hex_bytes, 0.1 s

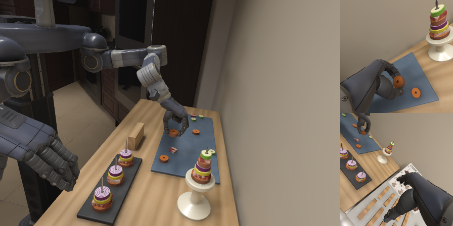R -199 269 268, 0 100 1, 98 0 18, 96, tips 15 -12 123, 21 106 124, 4 106 125, -13 107 122, -28 104 102. L 65 389 679, 0 100 0, -100 0 -1, 30, tips 15 -23 125, 24 -68 126, 6 -67 126, -10 -43 56, -22 -42 51. Base. Camera 542, 5 42 91, 99 -12 0

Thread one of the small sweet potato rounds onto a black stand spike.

8008008008008008000008008008008008008008008008008008008008008008008ED8C97E2800800800D73800800800800800800800800800800800800800800800800800800
